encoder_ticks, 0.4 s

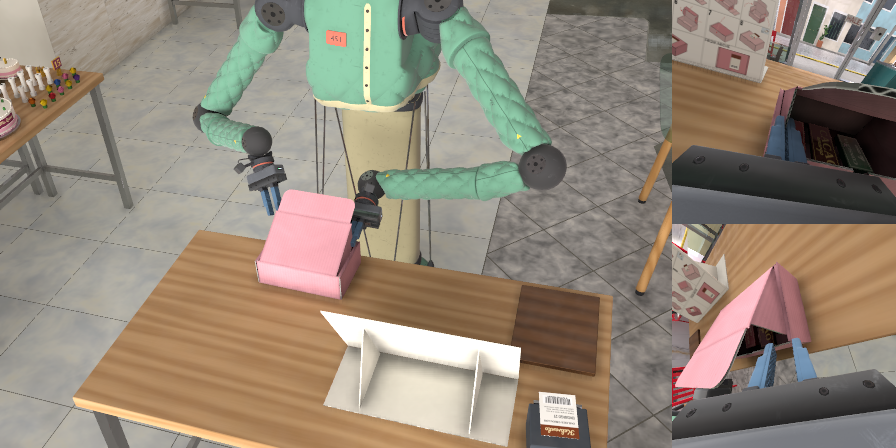R joints -6 39 -27 139 23 -67 60, 514 -139 127, 57 41 -72, -2 -86 -51, 24. L joints 56 43 -113 129 -34 -93 110, 564 108 98, 96 -2 -26, -1 -100 4, 2. Torso joints 797. Base. Camera 2028 634 1346, -74 -29 -61, -32 95 -6
1981,2492,1746,3635,2315,1288,2729,24,2683,2533,757,3511,1656,988,3297,2,797,0,0,2048

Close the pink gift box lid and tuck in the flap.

2013,2545,1840,3560,2823,1293,2676,24,2683,2533,757,3512,1655,988,3297,0,797,0,0,2048
